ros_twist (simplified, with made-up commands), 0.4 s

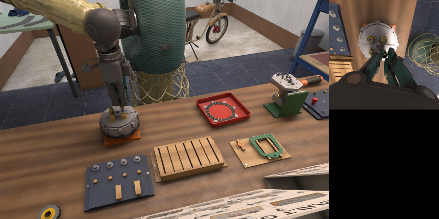R 708 -306 122, 0 0 -100, -95 32 0, 12. Base. Camera 1266 -307 529, -73 19 -65, 29 96 -4

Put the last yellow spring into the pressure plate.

twist: {linear: {x: 0.000, y: 0.000, z: -0.040}, angular: {x: 0.00, y: 0.00, z: 0.00}}
gripper: {position: 0.008}
cmd_vel: {linear: {x: 0.000, y: 0.000}, angular: {z: 0.000}}
